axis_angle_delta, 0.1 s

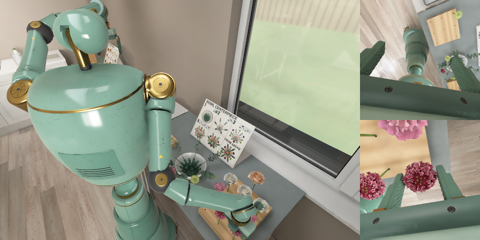R -270 -514 986, 6 -8 -100, -82 -57 0, 53. L 486 69 1493, 0 0 -100, 0 -100 0, 110. Base. Camera -597 -294 1816, 79 -1 -61, -4 -100 -3

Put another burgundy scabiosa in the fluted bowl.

right position: 0.1 0.0 3.7; rotation: -0.66 -0.44 -0.61 0.1; gripper: 4.3
left position: 0.0 0.0 0.0
base: 0.0 0.0 0.0
